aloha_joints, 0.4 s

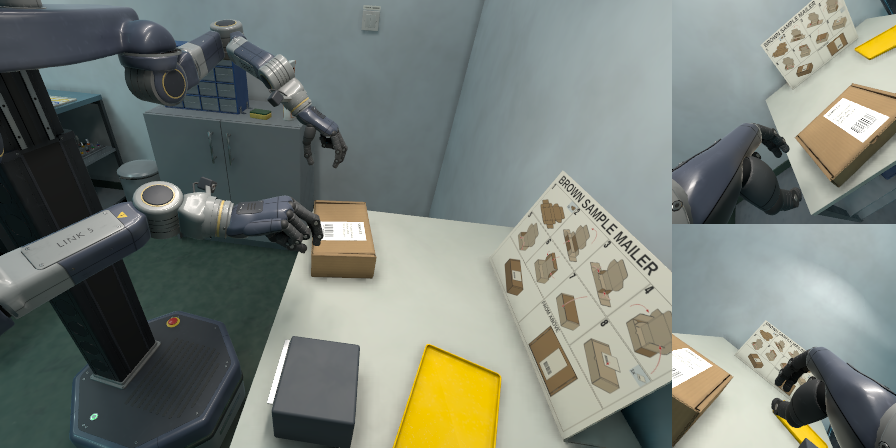R joints 49 63 -98 116 -9 -50 74, 540 -46 963, 62 24 -74, 70 26 67, 16, tips 15 32 124, 24 62 126, 6 62 125, -10 40 66, -21 39 59. L joints 80 103 -92 117 70 -52 53, 470 295 966, 8 -5 -100, -100 -7 -7, 52, tips 15 -13 124, 24 -80 126, 6 -81 126, -10 -40 66, -22 -39 60. Torso joints 519. Base. Camera 684 -488 1319, -17 81 -56, 97 25 6
[1.400, 1.789, -1.600, 2.047, 1.226, -0.903, 0.930, 0.54, 0.015, -0.013, 0.124, 0.024, -0.080, 0.126, 0.006, -0.081, 0.126, -0.010, -0.040, 0.066, -0.022, -0.039, 0.060, 0.851, 1.099, -1.716, 2.033, -0.157, -0.870, 1.295, 0.16, 0.015, 0.032, 0.124, 0.024, 0.062, 0.126, 0.006, 0.062, 0.125, -0.010, 0.040, 0.066, -0.021, 0.039, 0.059, 0.519, 0.000, 0.000, 0.000]

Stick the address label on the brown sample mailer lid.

[1.573, 1.764, -1.501, 2.046, 1.360, -0.926, 0.651, 0.55, 0.015, -0.013, 0.124, 0.023, -0.081, 0.125, 0.006, -0.081, 0.125, -0.010, -0.040, 0.066, -0.021, -0.039, 0.060, 0.850, 1.099, -1.715, 2.029, -0.156, -0.868, 1.295, 0.16, 0.015, 0.031, 0.125, 0.024, 0.062, 0.126, 0.006, 0.061, 0.125, -0.010, 0.040, 0.066, -0.021, 0.040, 0.059, 0.520, 0.000, 0.000, 0.000]
